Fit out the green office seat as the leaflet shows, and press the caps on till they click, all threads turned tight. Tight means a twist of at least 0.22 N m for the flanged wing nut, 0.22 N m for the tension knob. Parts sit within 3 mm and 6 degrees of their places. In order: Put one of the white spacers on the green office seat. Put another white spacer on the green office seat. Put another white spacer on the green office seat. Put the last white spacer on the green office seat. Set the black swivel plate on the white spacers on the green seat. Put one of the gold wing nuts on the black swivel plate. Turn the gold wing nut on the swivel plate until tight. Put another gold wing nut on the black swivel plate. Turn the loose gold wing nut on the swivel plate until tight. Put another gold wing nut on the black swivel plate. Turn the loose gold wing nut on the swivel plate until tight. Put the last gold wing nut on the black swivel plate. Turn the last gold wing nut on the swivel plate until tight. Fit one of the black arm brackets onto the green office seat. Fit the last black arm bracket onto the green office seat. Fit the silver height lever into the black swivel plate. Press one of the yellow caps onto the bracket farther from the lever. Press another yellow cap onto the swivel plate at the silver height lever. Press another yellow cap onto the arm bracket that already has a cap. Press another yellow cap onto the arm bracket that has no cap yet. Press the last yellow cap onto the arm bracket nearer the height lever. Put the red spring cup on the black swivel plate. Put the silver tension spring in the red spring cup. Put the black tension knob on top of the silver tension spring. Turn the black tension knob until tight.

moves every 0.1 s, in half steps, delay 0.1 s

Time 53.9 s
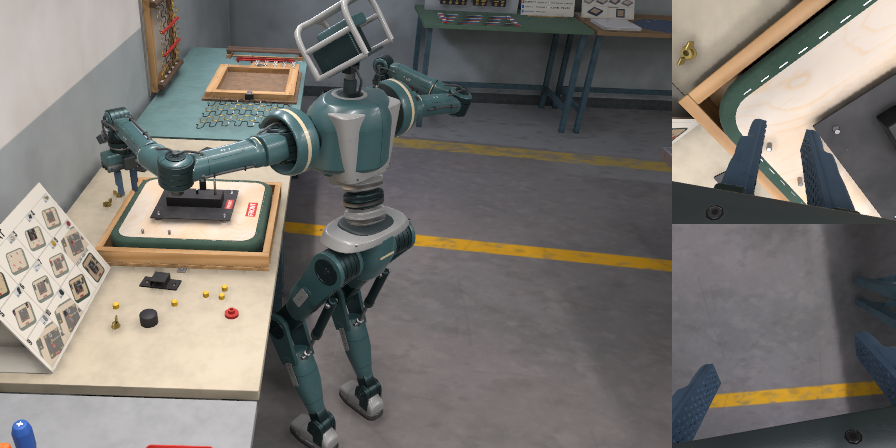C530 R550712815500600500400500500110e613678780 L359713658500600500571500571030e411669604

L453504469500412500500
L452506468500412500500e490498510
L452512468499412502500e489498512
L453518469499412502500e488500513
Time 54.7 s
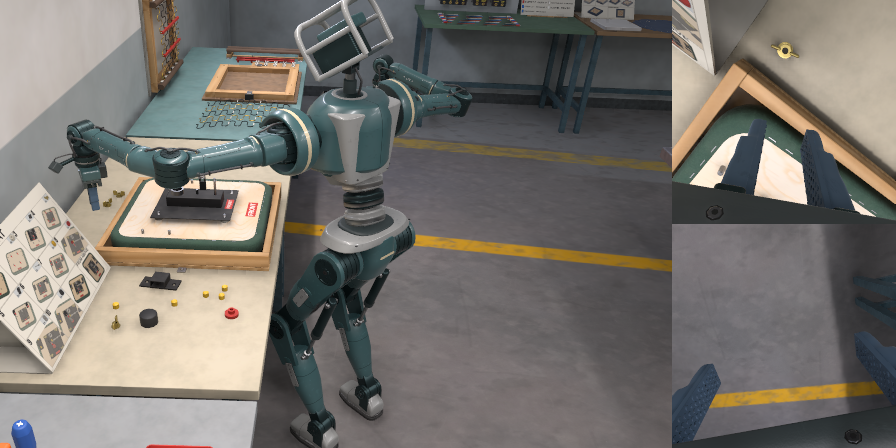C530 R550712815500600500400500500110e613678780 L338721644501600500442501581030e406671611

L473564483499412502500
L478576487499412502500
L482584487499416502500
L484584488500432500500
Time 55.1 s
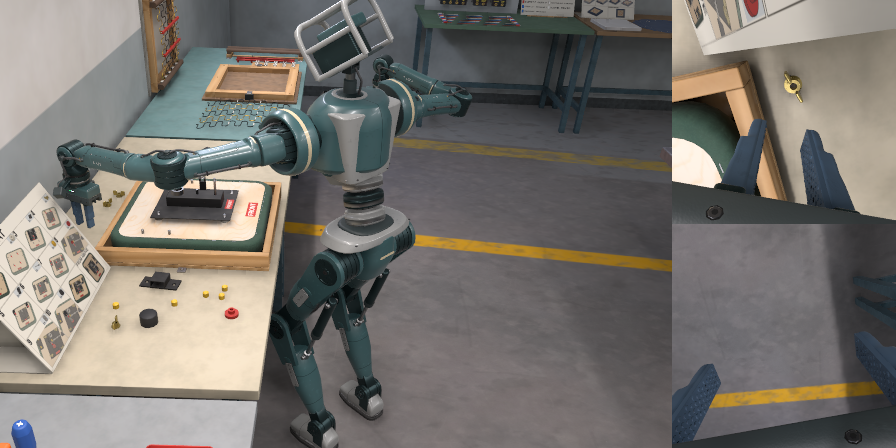C530 R550712815500600500400500500110e613678780 L333733640500600499407501536030e404674615

L485574490502452501500
L492544494500476503500
L498512496499492502500
hold
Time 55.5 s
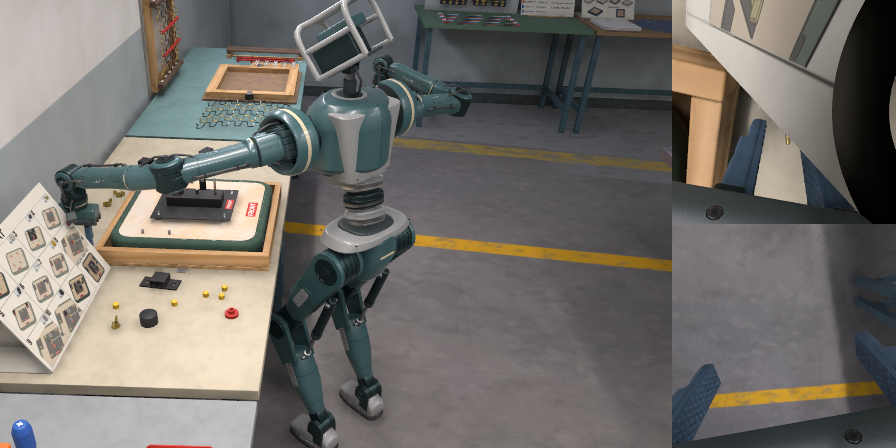C530 R549712815500600500400500500110e613678780 L331748639500600500400500500030e403680619

hold
hold
L500502500
L499514502500502500500
L496528502
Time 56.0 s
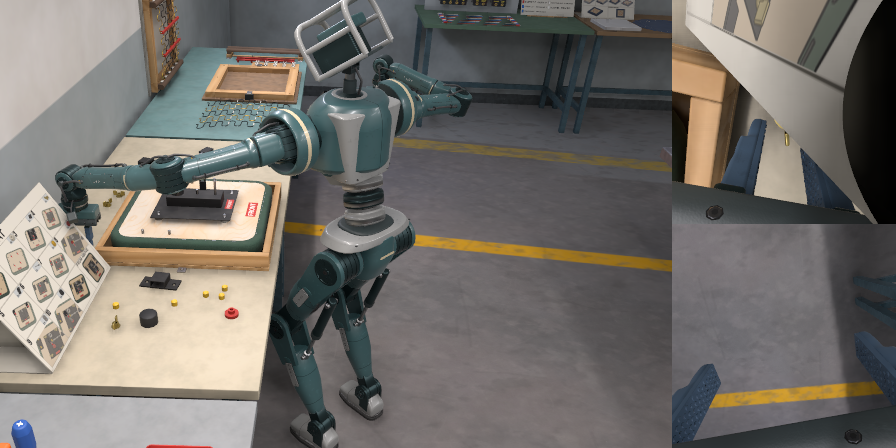C530 R550712815500600500400500500110e613678780 L331748638500600499400500499030e403679619

L497532500500502500500e495506514
L500524500
L500512500
hold
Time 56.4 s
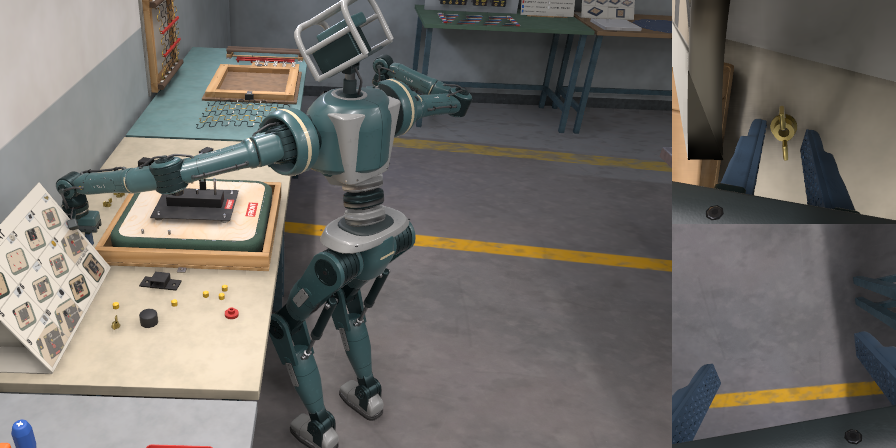C530 R549712815500600500400500500110e613678780 L330754639500600500400500500030e402681622

hold
L500500500500500500480
hold
hold
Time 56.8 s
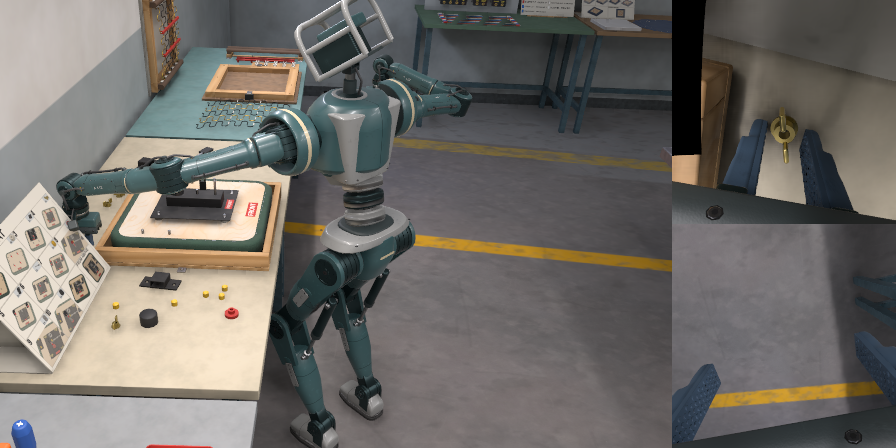C530 R550712815500600500400500500110e613678780 L330755639500600500400500500024e402681622

hold
hold
hold
L500500500500500500495
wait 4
L505474503500504500500
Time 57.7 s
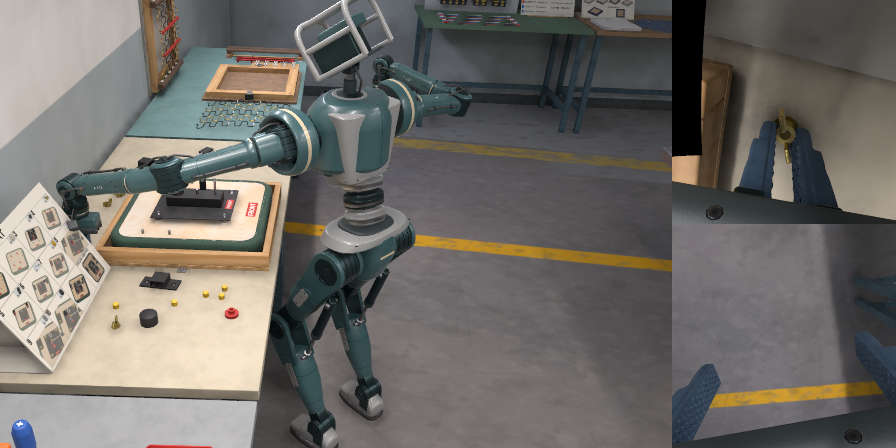C530 R550712815500600500400500500110e613678780 L330755639500600500400500500014e402681622

L510444507500510500500
L517414510500520500500
L524396515500532500500
L530390519500542500500
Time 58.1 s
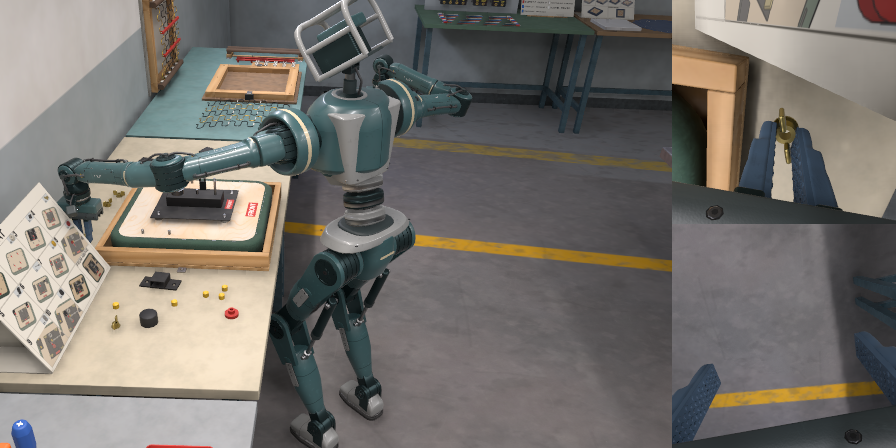C530 R550712815500600500400500500110e613678780 L333741640499600499401499511014e403677617

L540394526501550498500
L562412537501554498500
L581432548501556498500
L595458556500556497500
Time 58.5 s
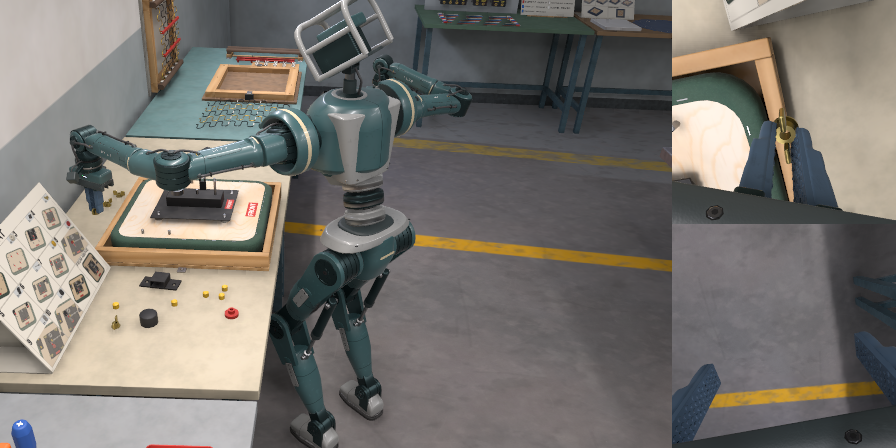C530 R549712815500600500400500500110e613678780 L344720647498600500412499547014e408671608

L602482560500556497500
L604502561500552497500
L600516559501546498500
L580536547501536498500
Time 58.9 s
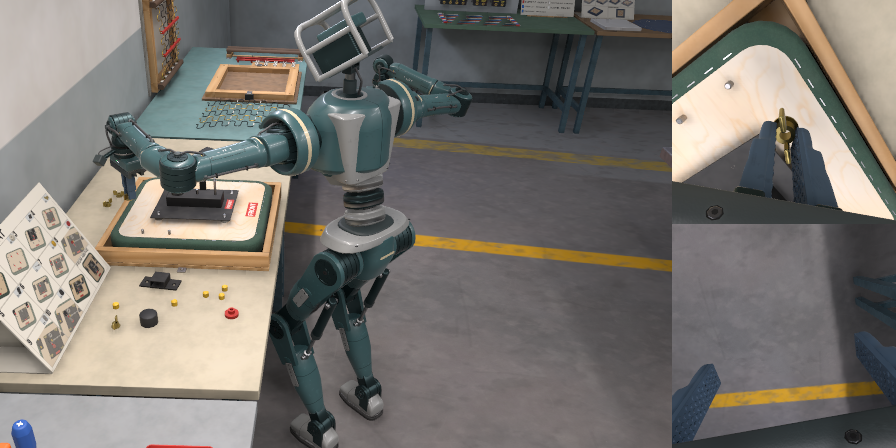C530 R550712815500600500400500500110e613678780 L367717661498600500439499580014e414668600

L554550531500526497500
L529550518500516497500
L513538509501508498500
L505520503
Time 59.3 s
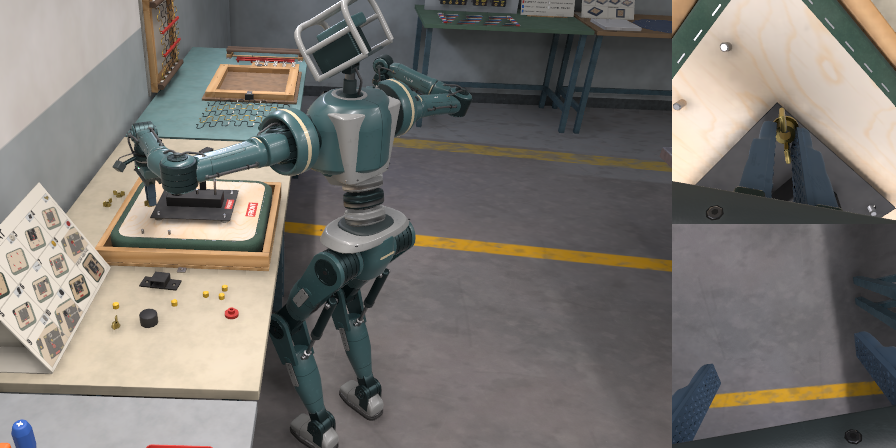C530 R549712815500600500400500500110e613678780 L375727665499600500451500587014e414669600

L502506501
hold
hold
L515508506
L528516513
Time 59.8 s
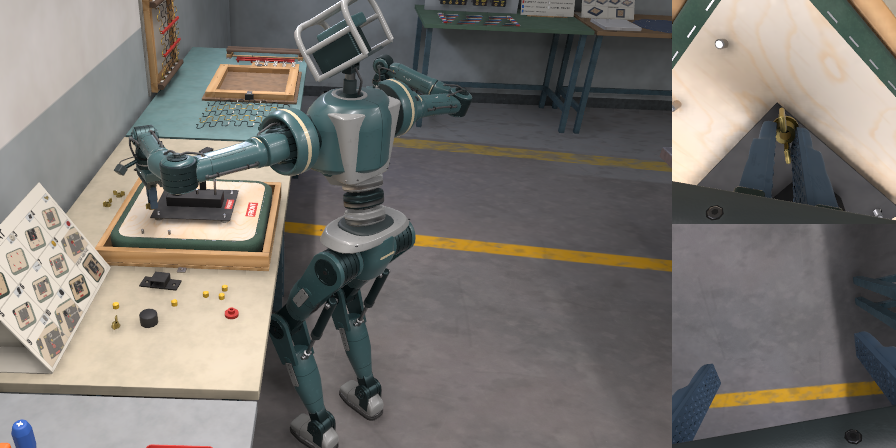C530 R549712815500600500400500500110e613678780 L376728666499600500451500587014e414669600

L522518511
L508514503
L500514500
L500512500500508500500
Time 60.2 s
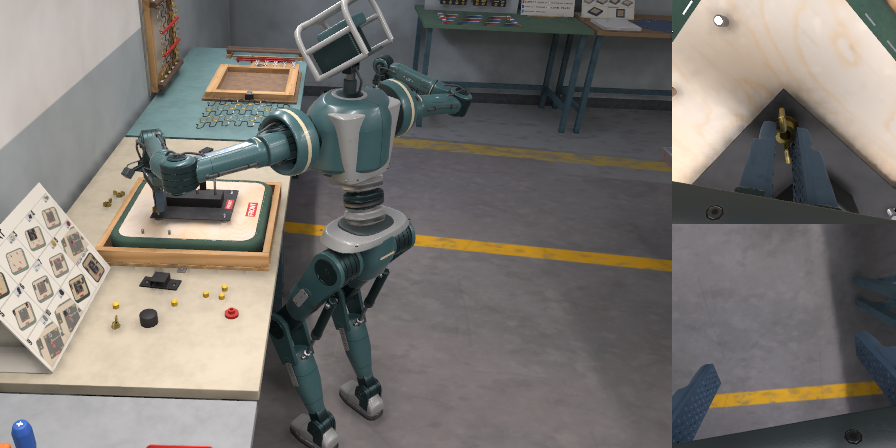C530 R550712815500600500400500500110e613678780 L379731667499600500451500587014e414669600

L500508500500548500500
L501504496500590500500
L501504496500608500500
L501504496500604500500
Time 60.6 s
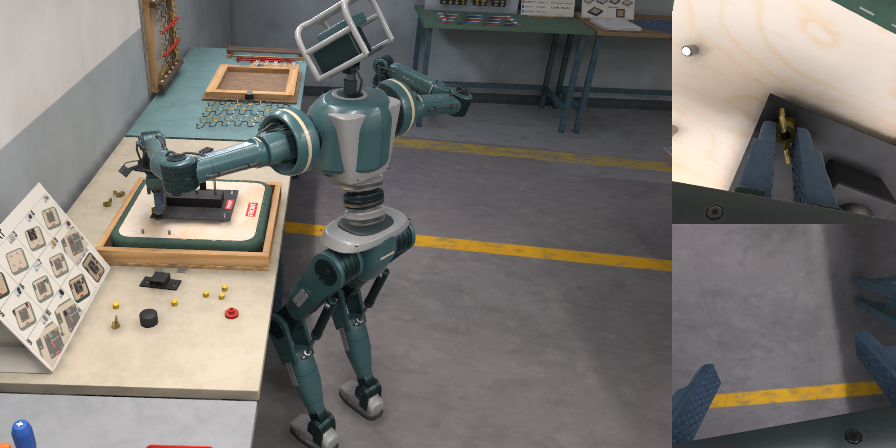C530 R550712815500600500400500500110e613678780 L379732667499600500492500600014e414669600

L500504497500568500500
L500504497500526500500
hold
hold
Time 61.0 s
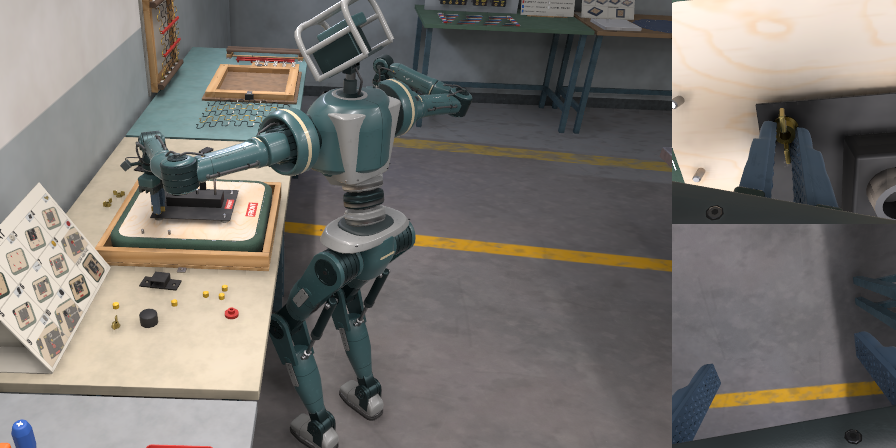C530 R550712815500600500400500500110e613678780 L379732666499600500532500595014e414669599

L500500500
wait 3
L500500500500500500525
hold
hold
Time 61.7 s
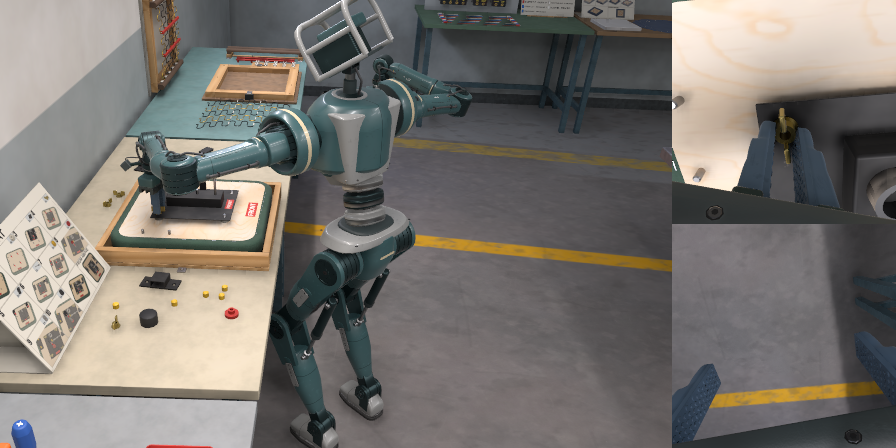C530 R550712815500600500400500500110e613678780 L379732666499600500532500595025e414669599

hold
hold
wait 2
L505498493
L513494485
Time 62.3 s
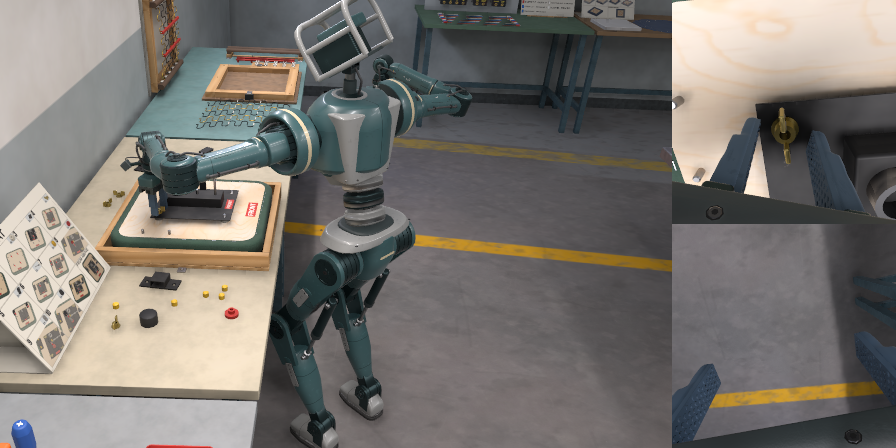C530 R550712815500600500400500500110e613678780 L379732666499600500532500595039e415669599

L516494477500496500500
L517498476500490500500
L509500470500486500500
L500500466501486498500
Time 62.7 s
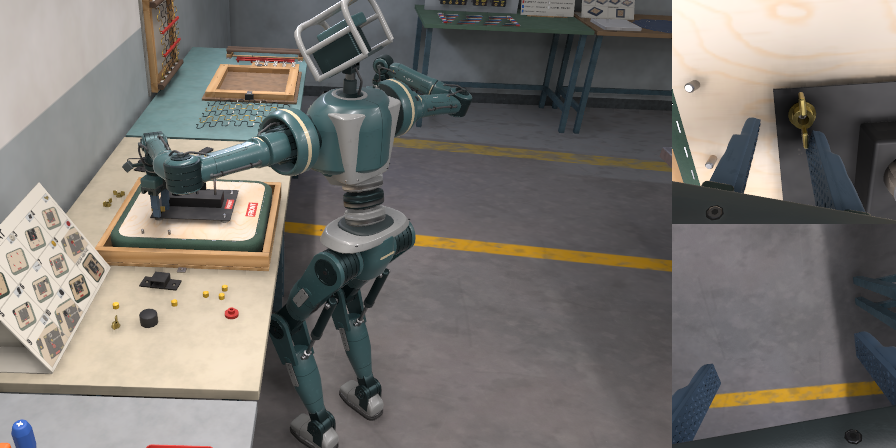C530 R550712815500600500400500500110e613678780 L382731662498600500527500596039e419666595

L489500467500486500500
L479500475500486500500
L465500487498486499500
L452500502500486500500
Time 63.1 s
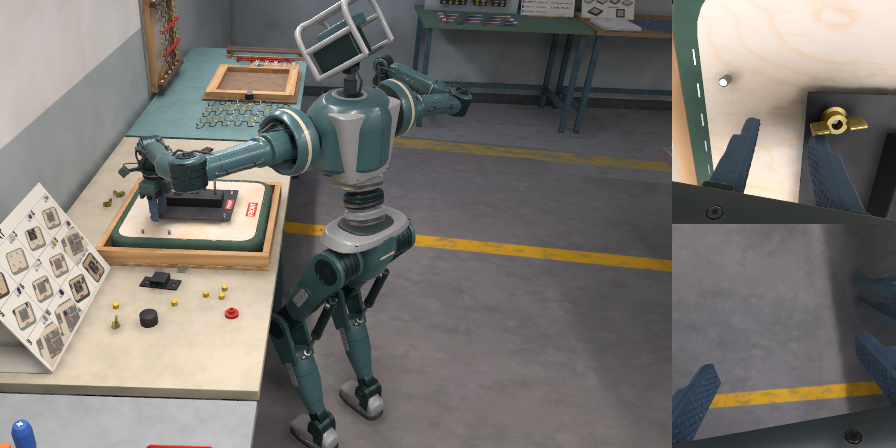C530 R550712815500600500400500500110e613678780 L380731656499600501518500598039e421665593

L455500515499486502500
L469500520499486502500
L487500528500486500500
L498500533500486500500
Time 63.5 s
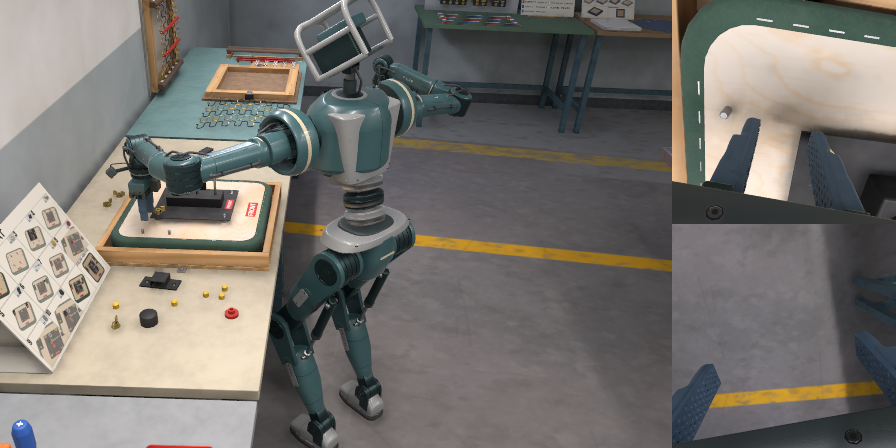C530 R549712815500600500400500500110e613678780 L372731658499600500508500600039e416668597

L510500534500486500500
L521500530502486501500
L538500519502486501500
L555500509500486500500
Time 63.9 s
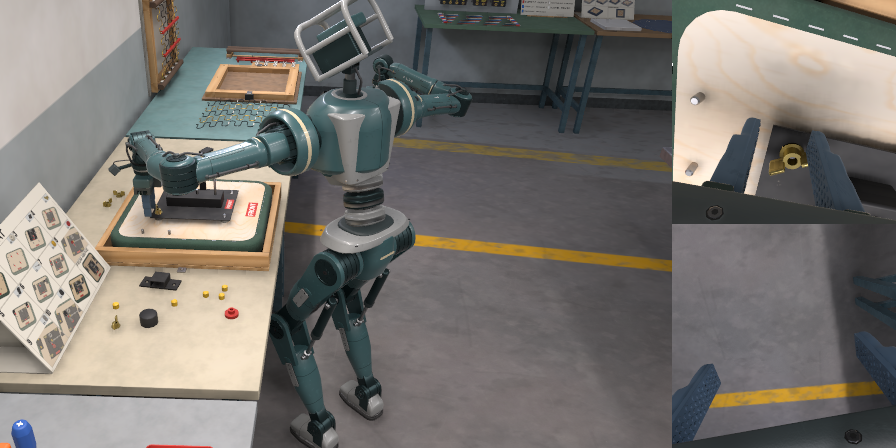C530 R549712815500600500400500500110e613678780 L374731664499600500497500600039e414669600

L553500498498486499500
L541500487498488499500
L525500476500486500500
L514500466501486498500
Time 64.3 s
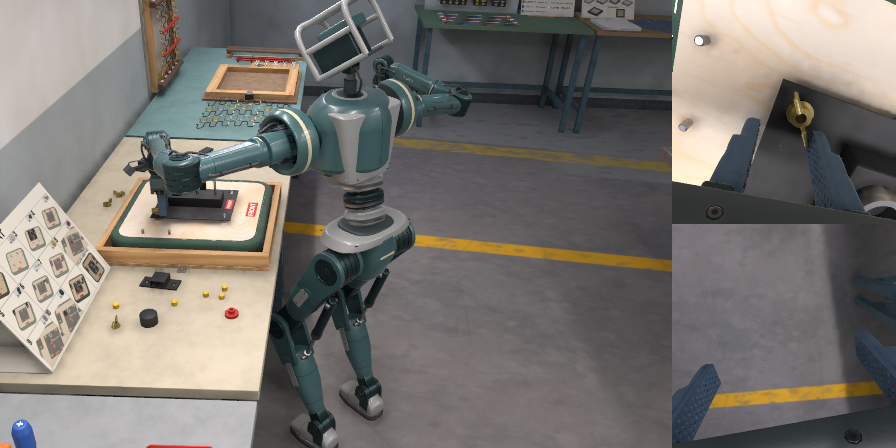C530 R550712815500600500400500500110e613678780 L384731665499600499487500599039e417668597

L503500465501486498500
L490500469498486499500
L471500475498486499500
L454498482500486500500
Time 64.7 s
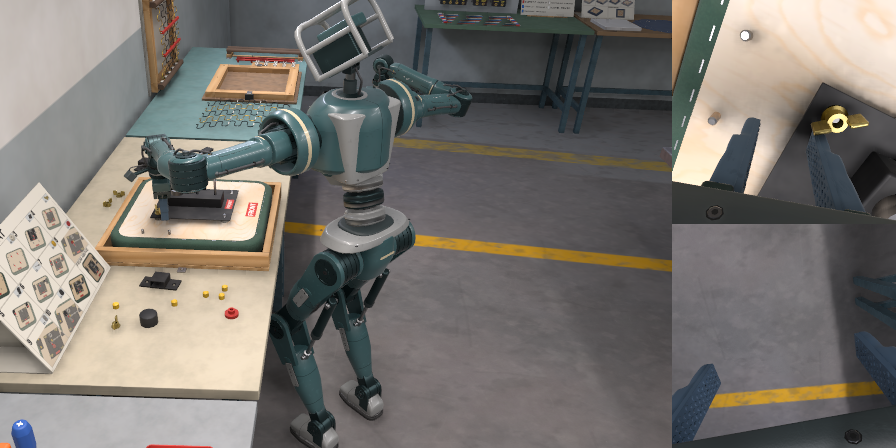C530 R550712815500600500400500500110e613678780 L384731657499600500476500597039e421664593

L453500494499486502500
L464500506499486502500
L475500521500486500500
L482500532502486501500
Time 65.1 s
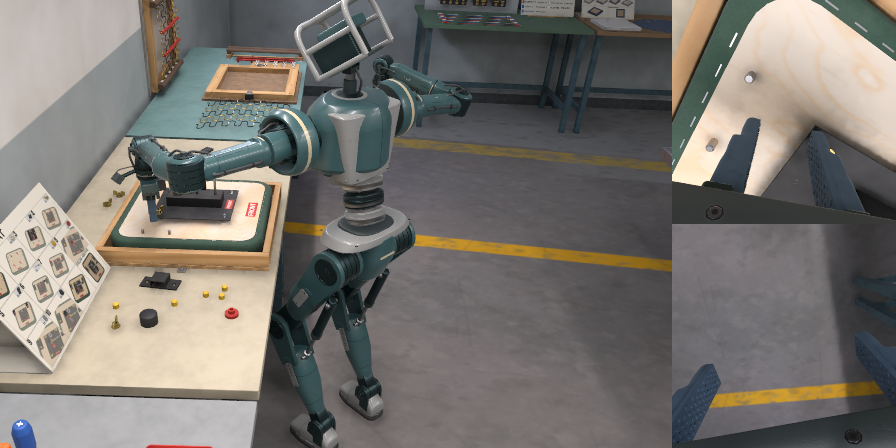C530 R549712815500600500400500499110e613678780 L376731657500600499466501594039e418667596

L494500535500486503500
L507500535499486502500
L528500533500486500500
L547500531500486500500
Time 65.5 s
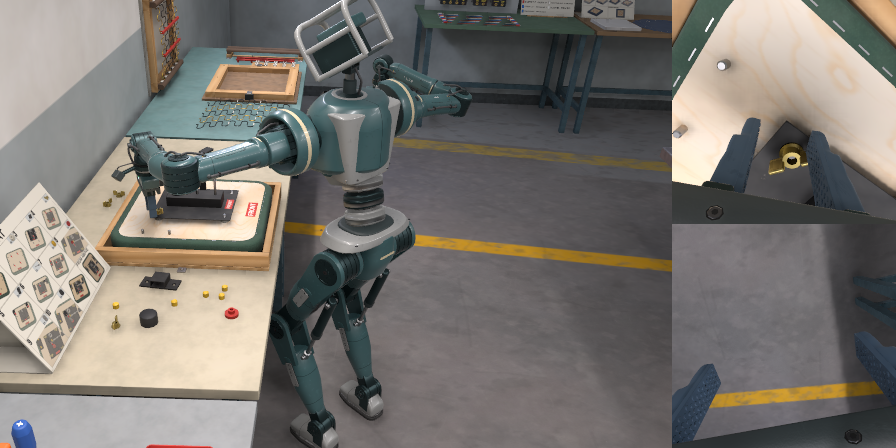C530 R549712815500600500400500500110e613678780 L376731664499600499456501590039e414669599

L549500520500486500500
L543500506501486498500
L532500486501486498500
L527500475501486498500
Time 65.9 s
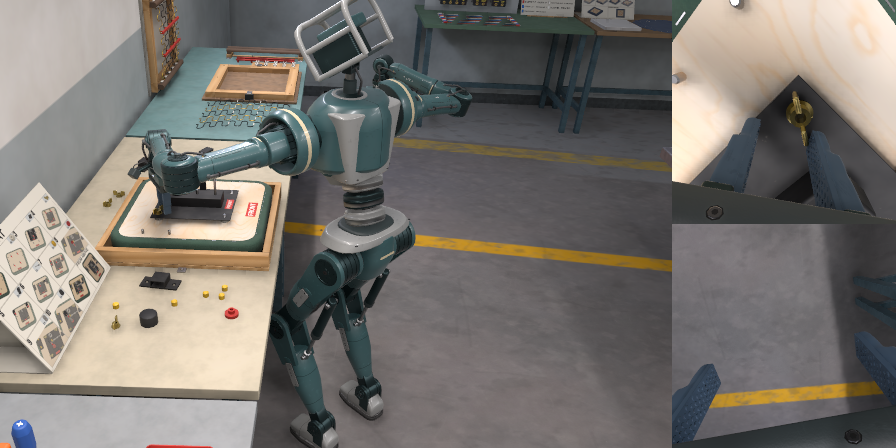C530 R550712815500600500400500500110e613678780 L384731667499600499448500585039e415669598

L516500470498486499500
L506500467498486499500
L486500465500486500500
L467500464500488500500
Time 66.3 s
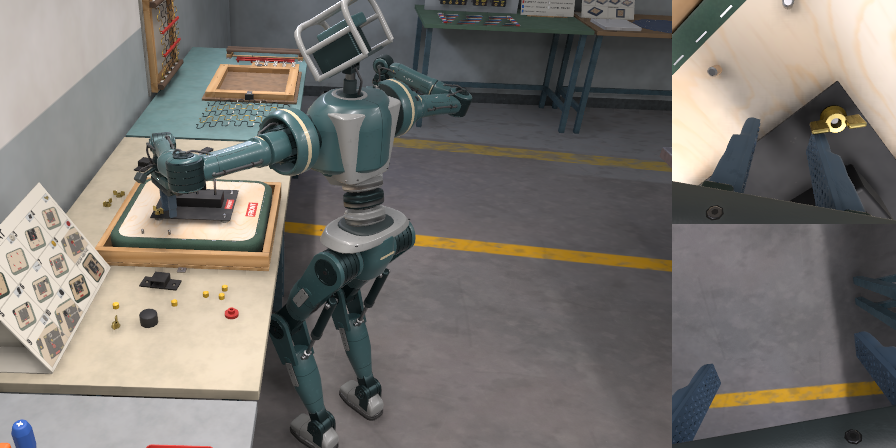C530 R550712815500600500400500500110e613678780 L387731661499600499439500579039e420665594

L459500475500486500500
L463500491500486500500
L470500511500486500500
L474500523499486502500
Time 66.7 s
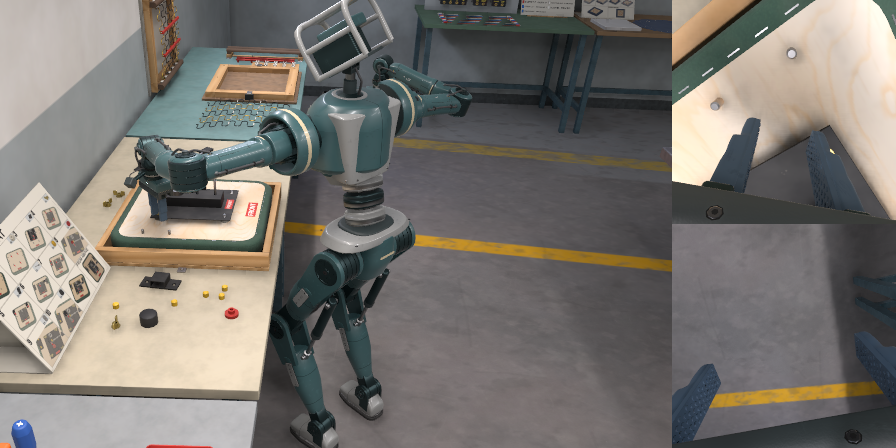C530 R550712815500600500400500499110e613678780 L381731656500600500432500573039e420665593

L481500530499486502500
L491500533500486500500
L511500540500486500500
L531500546500486500500
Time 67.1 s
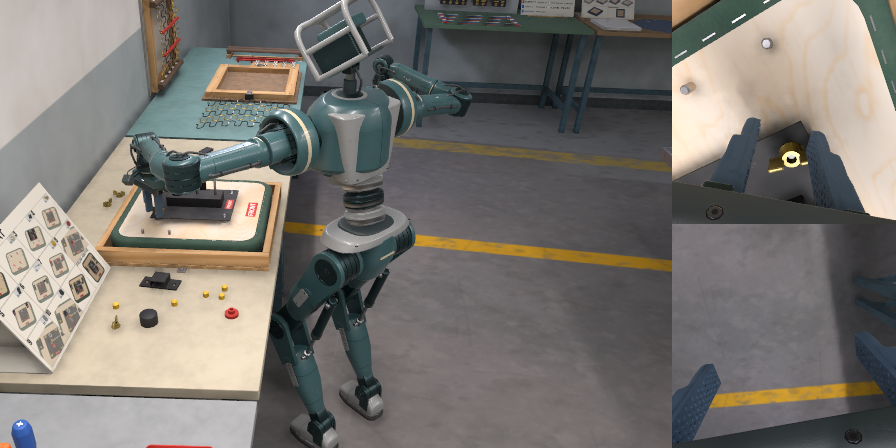C530 R549712815500600500400500500110e613678780 L377731662500600499424501565039e416668598

L538500539500486500500
L538500522500486500500
L536500501500486500500
L535500488500488500500
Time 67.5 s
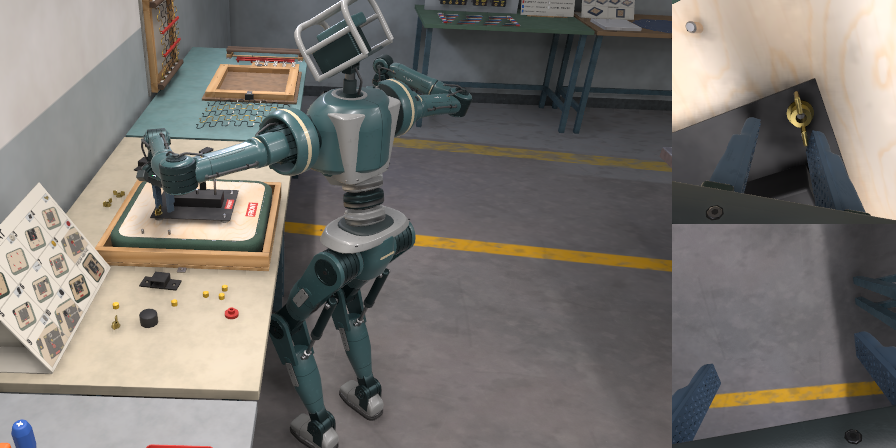C530 R550712815500600500400500500110e613678780 L383731669499600499417500556039e413670600

L527500480501488498500
L517500473501486498500
L501500461498484499500
L484500454498486499500
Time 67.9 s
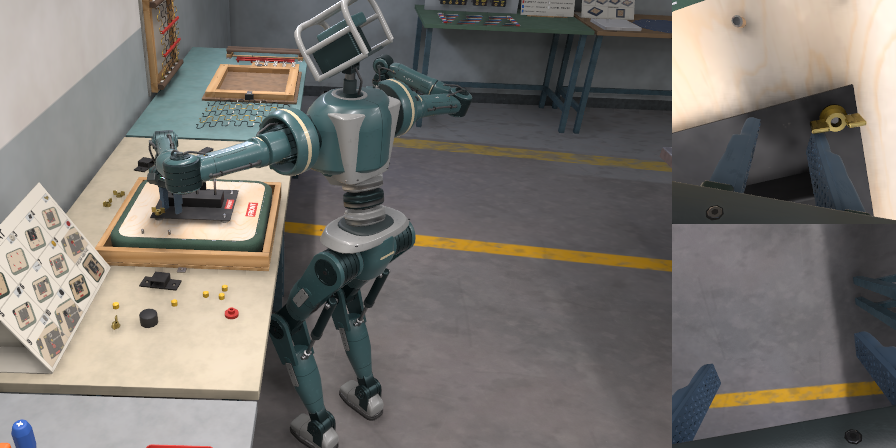C530 R550712815500600500400500500110e613678780 L389731666500600500412500548039e417667596

L473500461500486500500
L470500476500486500500
L468500497500486500500
L466500510499486502500
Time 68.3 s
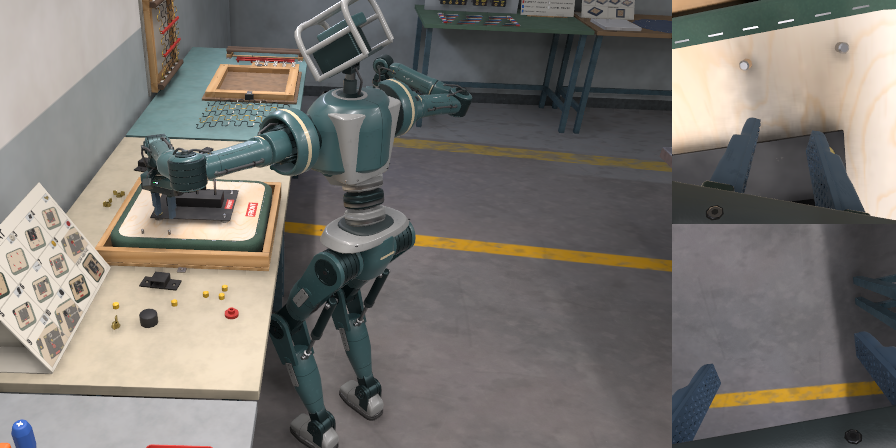C530 R550712815500600500400500500110e613678780 L384731658500600499407501538039e420665594

L472500519499486502500
L480500528500486500500
L494500543500486500500
L508500555500486500500
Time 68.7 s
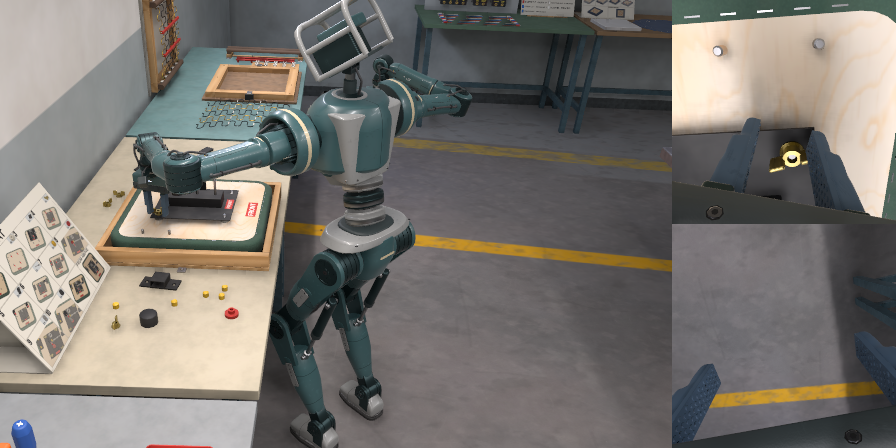C530 R549712815500600500400500499110e613678780 L379731663500600499404501527039e415669599

L522500548
L532500528500498500500
L507500497
L471500475
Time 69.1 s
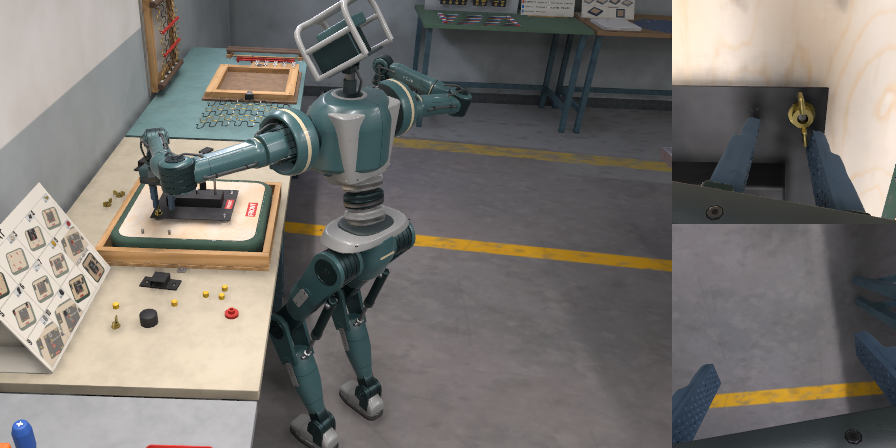C530 R549712815500600500400500500110e613678780 L383731671500600499402500522039e412671602

L467500474
L484500488
L497500498
hold
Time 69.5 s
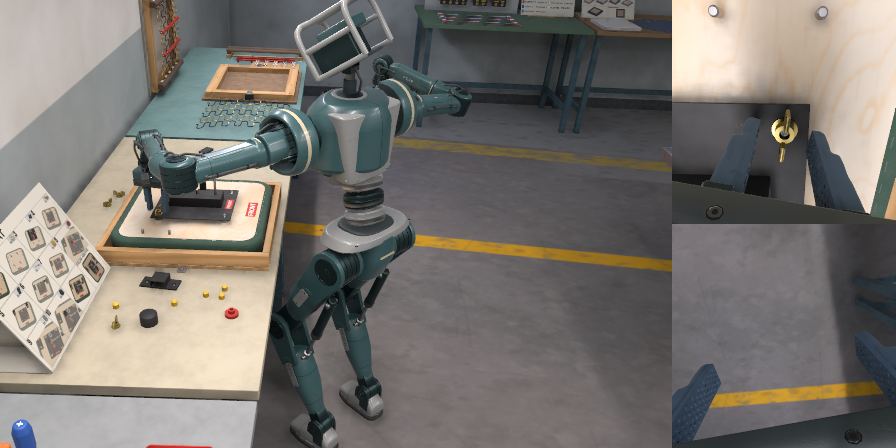C530 R550712815500600500400500500110e613678780 L378731667500600499403501522039e413670601

L500500500500500500461
hold
hold
hold
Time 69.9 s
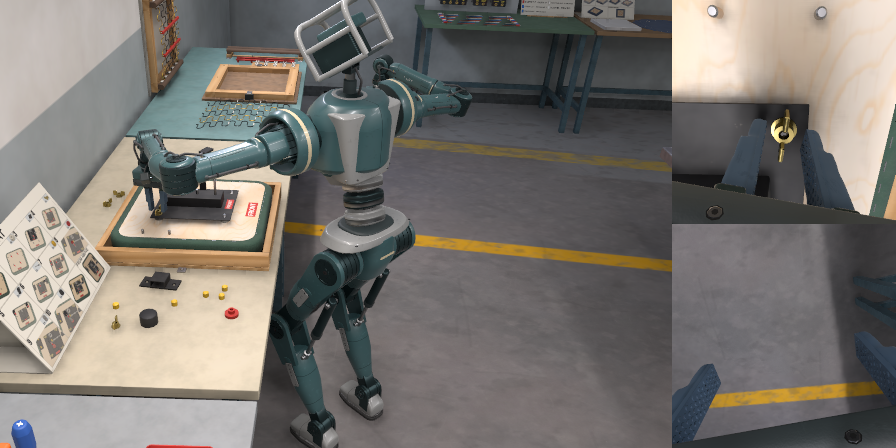C530 R550712815500600500400500500110e613678780 L378731667500600499403501522025e413670601

hold
hold
hold
hold
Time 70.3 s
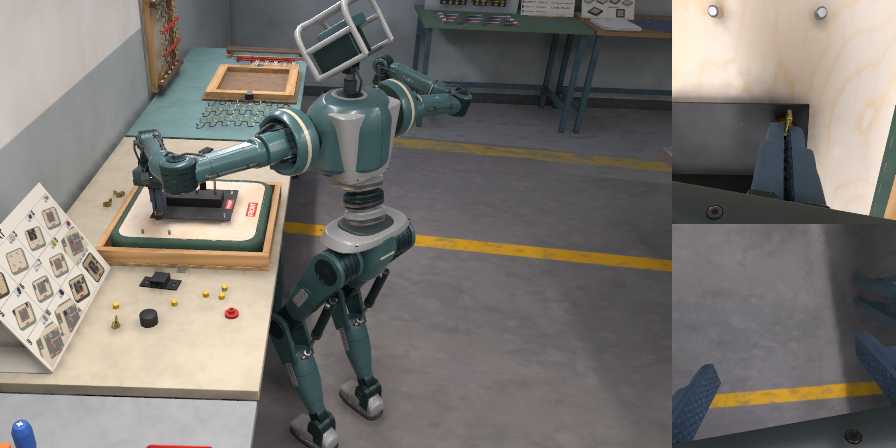C530 R550712815500600500400500500110e613678780 L378731667500600499403501522003e413670601

hold
L500500500502518501500
L500500500502542501500
L500500500501554498500
L500500500501556498500
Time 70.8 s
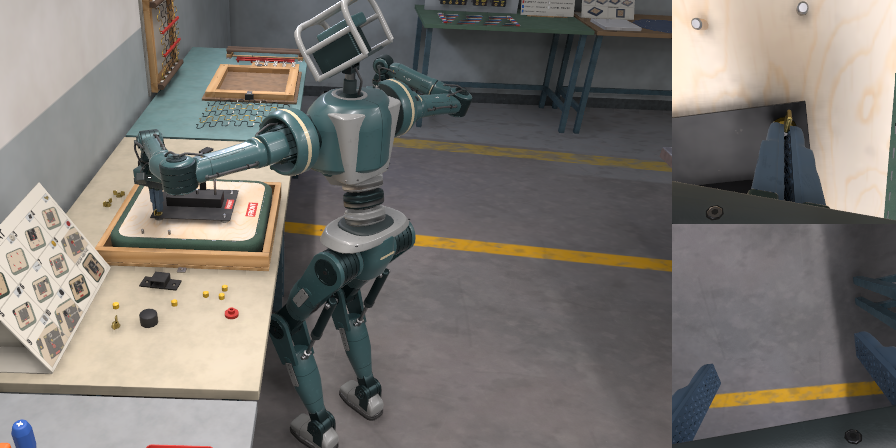C530 R550712815500600500400500500110e613678780 L378731667499600499409500541003e413670600

L500500500501556498500
L500500500501554498500
L500500500501554498500
L500500500501554498500
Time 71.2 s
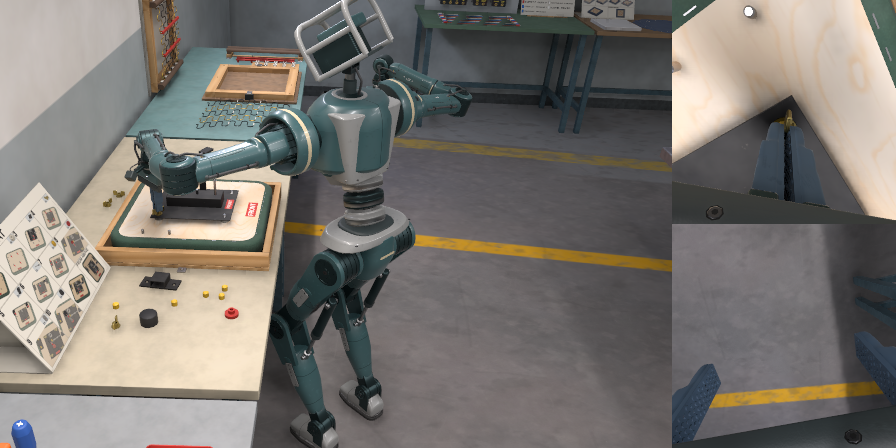C530 R550712815500600500400500500110e613678780 L378731667499600499436501577003e413670600

L500500500501536498500
L500500500501516498500
hold
hold
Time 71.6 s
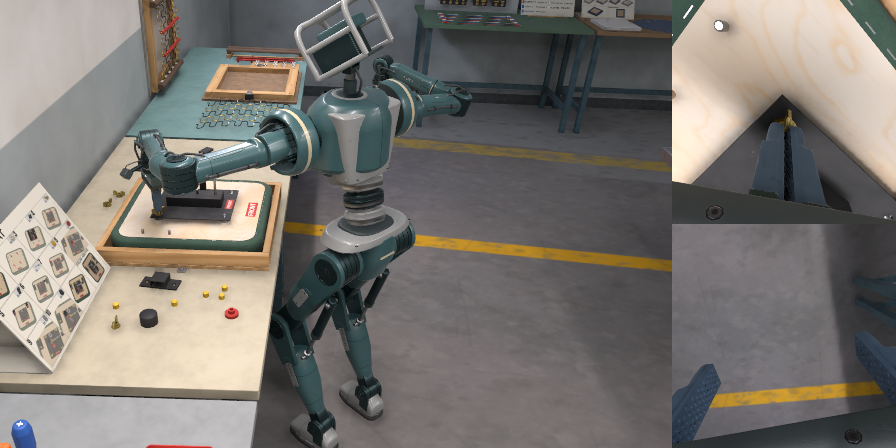C530 R550712815500600500400500500110e613678780 L378731667499600499449501586003e413670600

L500500500501502498511
hold
hold
hold
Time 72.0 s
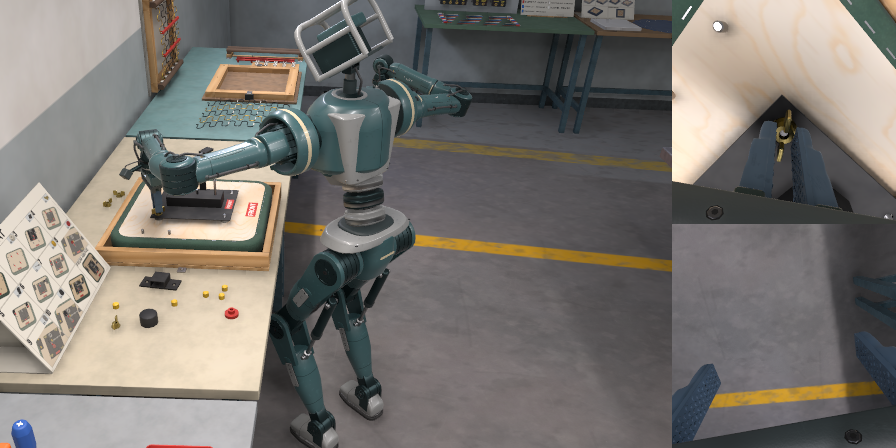C530 R550712815500600500400500500110e613678780 L378731667500600500450500586014e413670600

hold
L500486500
L501470498500500500516
L499458477500494500500
L498456447500488500500
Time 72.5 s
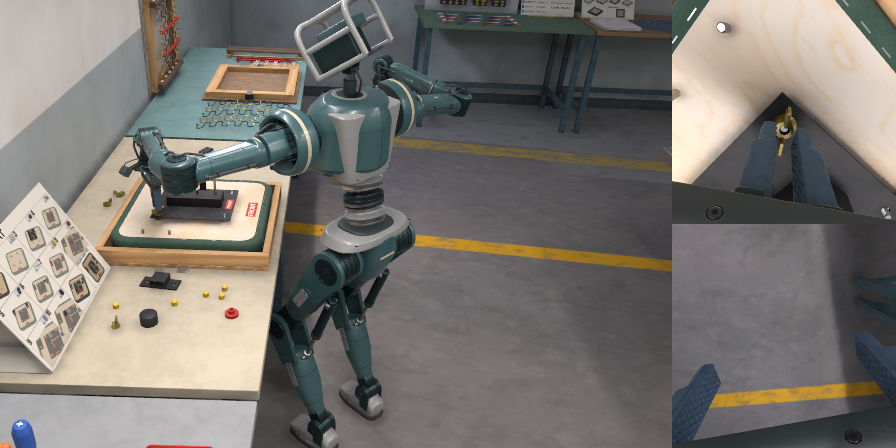C530 R549712815500600500400500500110e613678780 L378728666500600500450500587017e414669600

L498466413500480500500
L497482390500474500500
L497494380500470500500e572454448
L498498378500468500500
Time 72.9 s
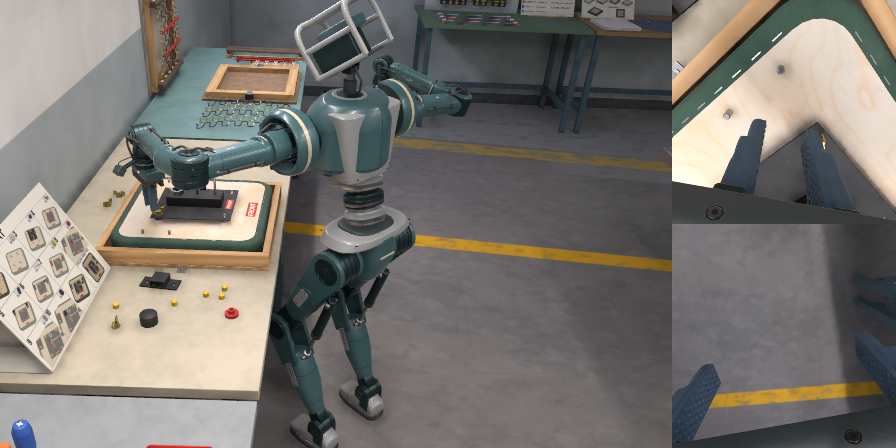C530 R550712815500600500400500500110e613678780 L378721649500600500438500579030e424661590

L497498377500464500500
L497500377499462502500
L495498379499460502500
L497498377500460500500
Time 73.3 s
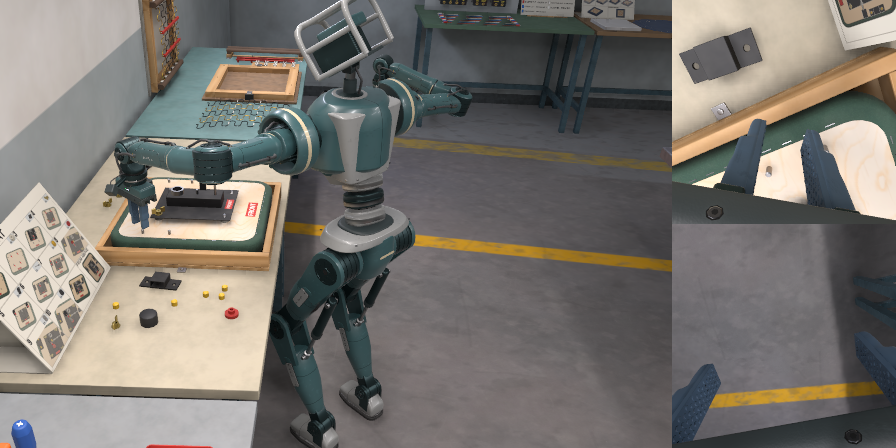C530 R550712815500600500400500500110e613678780 L377721620500600500418500557030e442651581

L497498377500460500500
L497500377497460500500e531496490
L495502379497460500500
L495508379500462500500
